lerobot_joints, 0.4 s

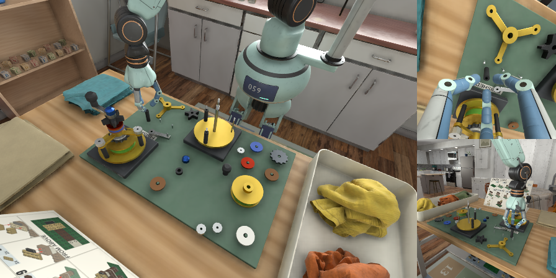R joints 33 41 96 7 37 -121, 427 -297 91, 1 0 -100, 14 99 0, 27, tips 0 -22 147, 19 11 147, -19 11 147. Torso joints 281. Base. Camera 821 136 553, -60 -27 -75, -49 87 8
{"j1.pos": 33.4, "j2.pos": 40.7, "j3.pos": 95.8, "j4.pos": 7.0, "j5.pos": 37.1, "j6.pos": -120.9, "grip.pos": 19, "thumb_x.pos": 0.0, "thumb_y.pos": -21.8, "thumb_z.pos": 146.7, "index_x.pos": 18.7, "index_y.pos": 10.9, "index_z.pos": 146.7, "middle_x.pos": -18.7, "middle_y.pos": 11.2, "middle_z.pos": 147.0, "t1.pos": 281.3, "forward.pos": 0.0, "left.pos": 0.0, "turn_left.pos": 0.0}

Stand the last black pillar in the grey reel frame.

{"j1.pos": 33.0, "j2.pos": 43.8, "j3.pos": 95.3, "j4.pos": 7.3, "j5.pos": 34.5, "j6.pos": -121.0, "grip.pos": 12, "thumb_x.pos": 0.0, "thumb_y.pos": -16.8, "thumb_z.pos": 146.7, "index_x.pos": 14.7, "index_y.pos": 7.9, "index_z.pos": 146.7, "middle_x.pos": -13.7, "middle_y.pos": 8.2, "middle_z.pos": 147.0, "t1.pos": 281.3, "forward.pos": -0.2, "left.pos": -0.2, "turn_left.pos": 0.0}
